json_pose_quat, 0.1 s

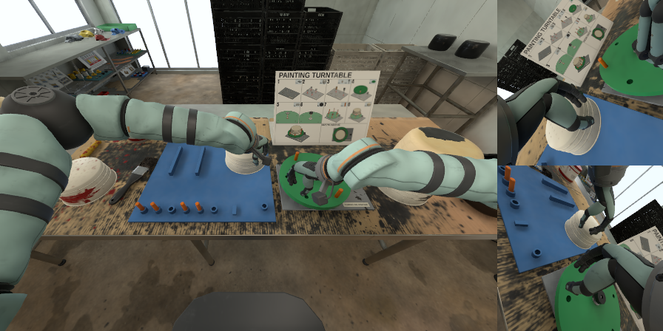R 416 -140 975, -2 -1 -100, 88 47 -2, 28, tips 13 19 105, 19 60 105, 6 60 105. L 528 -37 977, 7 -4 -100, -88 47 -8, 28, tips 12 -19 104, 20 -59 105, 5 -60 106. Base. Head 0 40. Camera 147 -2 1362, 67 0 -74, 0 -100 0
{"right": {"position": [0.416, -0.140, 0.975], "rotation": [0.005, -0.515, -0.857, 0.007], "gripper": 0.028, "thumb": [0.013, 0.019, 0.105], "index": [0.019, 0.060, 0.105], "middle": [0.006, 0.060, 0.105]}, "left": {"position": [0.528, -0.037, 0.977], "rotation": [0.018, -0.514, 0.857, -0.035], "gripper": 0.028, "thumb": [0.012, -0.019, 0.104], "index": [0.020, -0.059, 0.105], "middle": [0.005, -0.060, 0.106]}, "base": [0.000, 0.000, 0.000], "head": [0.000, 0.700]}

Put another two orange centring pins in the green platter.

{"right": {"position": [0.412, -0.084, 0.976], "rotation": [0.004, -0.515, -0.857, 0.003], "index": [0.020, 0.060, 0.106]}, "left": {"position": [0.503, 0.024, 0.976], "rotation": [0.012, -0.515, 0.857, -0.021], "thumb": [0.013, -0.019, 0.104], "index": [0.020, -0.060, 0.105]}, "head": [-0.002, 0.700]}
